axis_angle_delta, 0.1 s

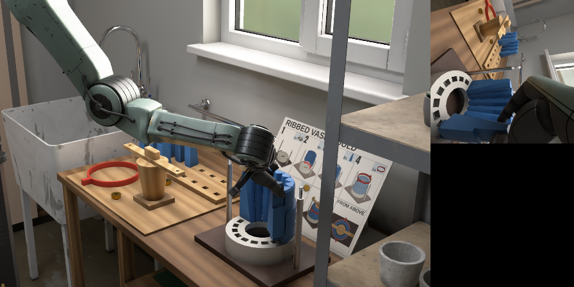R 400 -526 223, 59 -28 -76, 48 88 5, 10, tips 19 35 149, 21 74 150, 9 54 76, -13 52 67. Camera -701 -1155 814, 75 56 -35, 59 -80 0

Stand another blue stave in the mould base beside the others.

position: 0.6 0.0 -0.2; rotation: 0.02 -0.19 0.98 2.5; gripper: 0.0; thumb: 0.3 2.1 -0.6; index: 0.3 -1.9 -0.6; middle: 0.0 0.0 0.0; ring: 0.0 0.0 0.0
